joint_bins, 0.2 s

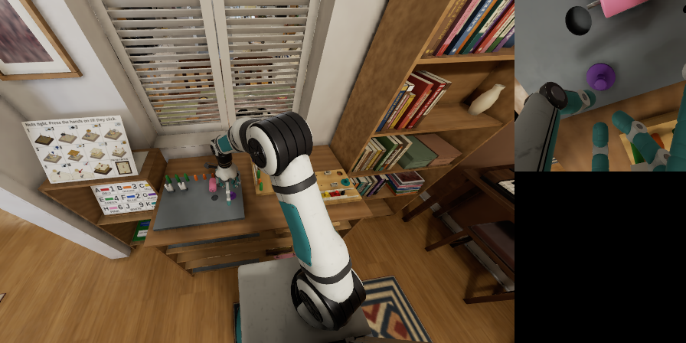R joints -25 34 97 -1 50 101, 565 239 121, -1 -2 -100, 26 -97 1, 27, tips 0 -22 146, 113 -36 129, 13 17 147, -12 17 146, -113 -37 129. Torso joints 644. Base. Head -8 48. Camera 21 178 814, 66 -10 -74, -14 -99 0

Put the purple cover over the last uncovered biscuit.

127 133 128 128 123 129 43 128 128 128 128 128 128 128 128 128 128 128 128 128 128 128 128 128 128 128 128 128
